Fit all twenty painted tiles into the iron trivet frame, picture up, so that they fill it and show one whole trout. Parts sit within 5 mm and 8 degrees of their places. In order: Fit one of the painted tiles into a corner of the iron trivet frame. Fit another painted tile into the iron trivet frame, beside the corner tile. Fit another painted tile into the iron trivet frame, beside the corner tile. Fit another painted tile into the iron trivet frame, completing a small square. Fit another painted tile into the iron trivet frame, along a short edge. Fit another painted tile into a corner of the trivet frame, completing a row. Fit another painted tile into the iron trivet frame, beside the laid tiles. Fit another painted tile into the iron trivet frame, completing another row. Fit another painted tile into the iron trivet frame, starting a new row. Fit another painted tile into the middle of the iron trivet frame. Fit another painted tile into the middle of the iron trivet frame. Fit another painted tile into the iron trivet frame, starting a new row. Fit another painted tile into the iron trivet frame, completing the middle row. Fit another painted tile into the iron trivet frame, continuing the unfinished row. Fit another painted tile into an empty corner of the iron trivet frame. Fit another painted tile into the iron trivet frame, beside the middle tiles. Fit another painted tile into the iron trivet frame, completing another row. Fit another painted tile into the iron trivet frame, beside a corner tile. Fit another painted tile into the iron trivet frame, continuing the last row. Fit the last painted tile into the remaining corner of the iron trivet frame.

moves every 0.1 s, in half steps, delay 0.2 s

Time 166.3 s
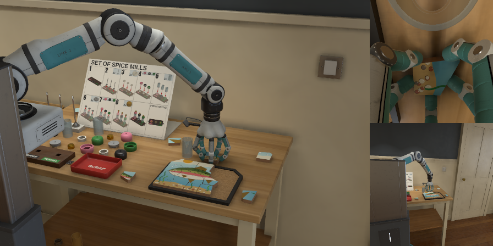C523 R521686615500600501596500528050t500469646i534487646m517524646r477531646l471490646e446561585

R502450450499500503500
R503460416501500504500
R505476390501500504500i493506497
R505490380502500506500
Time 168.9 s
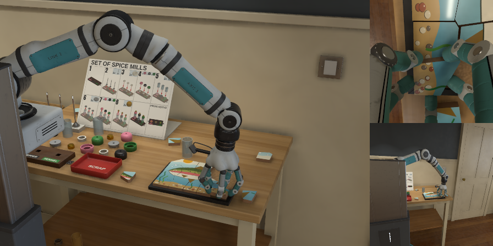C523 R524683552490599503595509531050t500470646i534488646m517524646r477531646l471491646e450558552

hold
Rt500503499i497504499m496494498r503495499l505503498
Rt500499500i499500500m500499500r500499500l501500500
Ri501500500m500501500r500501500l499500500
Ri501500500
Rt500499500i501500500m501500500r500500499l499500500
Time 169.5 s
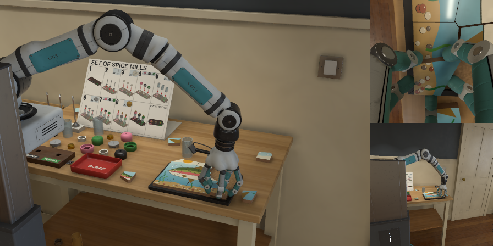C523 R524683552490599503595509531052t500469646i535488646m517525647r476532647l470490646e450558552

Ri502500500m501500500r499500500
Rt500495500i505499500m503504500r497504500l495498500
Rt500490500i509498500m507510499r495507500l490497500
Rt500490500m507509500l490497500
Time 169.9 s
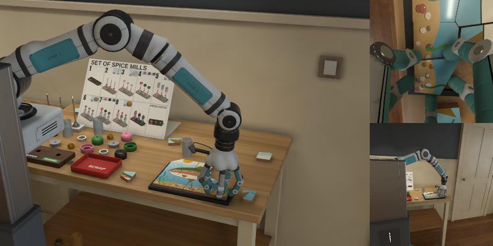C523 R524683552490599503595509531056t500466646i537487646m519527647r475534646l468490647e450558552

Ri504499500m505506500r498504500
Rt500497500i501500500r500501500
Ri499501500r501499500
Ri498501500r502498500
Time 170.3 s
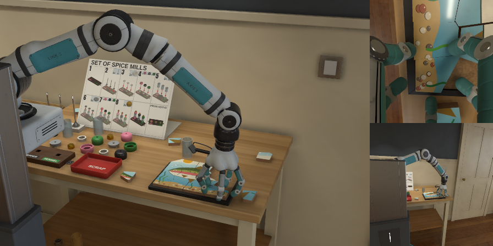C523 R524683552490599503595509531075t500456646i543486646m525535647r472539646l458487647e450558552

Rr502498500
Rr502497500
hold
Rr501498500
R498492501t500503500i497501500m498497500r501498500l503501500
R498482501t500505500i496502500m497496500r503496500l505501500
R492472503500502500500i496502500
R482470505500504500500t500503500i496501500r503496500l503501500
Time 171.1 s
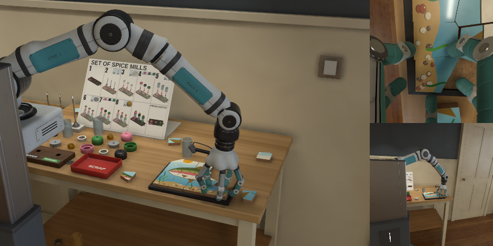C523 R524682552490599503595509531070t500458646i541486646m525534647r474536646l460487647e450557552

R461474514499508498500t500502499i496501499m498496499r502497499l504501499
R433484526498514497500t500506499i492502498m495492498r505494498l509503498
R408492536498520497500t500500501i500500501m500499500r500500501l501500500
R396494542498522497500t500499501i502500501m501502501l497499501
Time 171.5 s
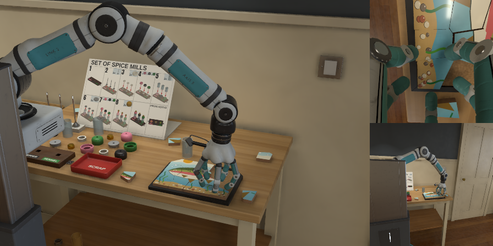C523 R518676554491600502596508526060t500462646i536488646m522530646r477531646l465488646e444547554

R391496543498524497500i503499501
R391498543498524497500t500499500
R390500541498524497500m501501500l499500500
R388502542499524498500
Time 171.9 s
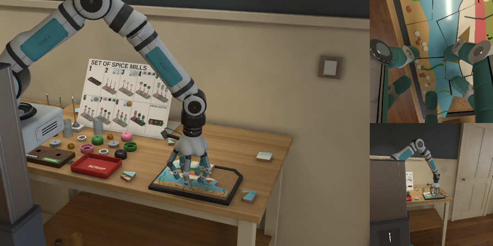C523 R499676562494600502599506511059t500462647i536488647m522530647r477531647l464488647e436536558

R390504544499524498500
R391504543498524497500
R393506542498522497500
R399506540501522497500
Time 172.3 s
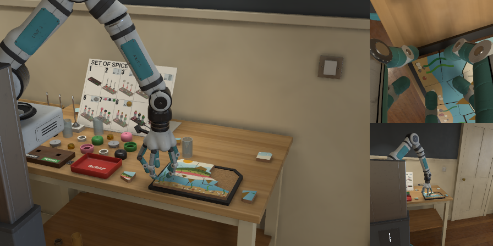C523 R471677573498600501599502490061t500462647i536488647m523531647r477531647l464488647e423524565

R418508532501518497500
R444508521500512500500
R471506510500506500500
R489504502
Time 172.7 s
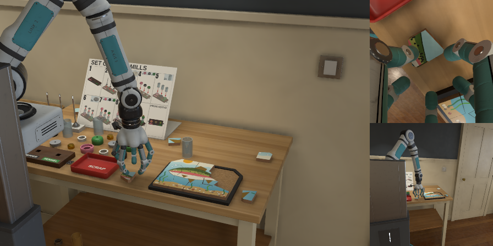C523 R453678580501600500597499476061t500462647i536488647m523531647r477531647l464488647e417521569

hold
hold
R500498500
hold
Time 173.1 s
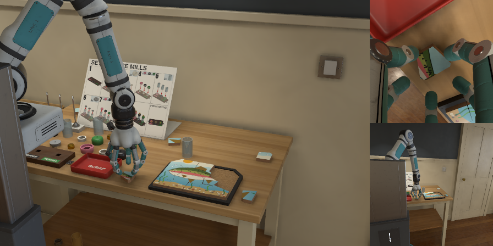C523 R449679582501600500596499474061t500462647i536488647m523531647r477531647l464488647e417521571

hold
R500500500
hold
R500500500
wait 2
R500516500t500504500i497501500m498497500r503496500l503501500
R500534500t500505500i495502500m497496500r504495500l505502500
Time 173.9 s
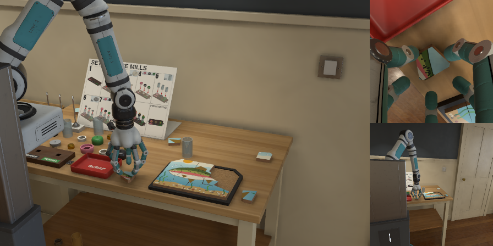C523 R449680582501600500597499474061t500462647i536488647m523531647r477531647l464488647e417521571

R499536498t500505500m497496500r504495499
R499526498t500505500i495502500m497496500r504495499l505502500
R499512498t500505500i495501500m497496500r503495500l505501500
Rt500501500i495501500m497496500r503496500l505501500
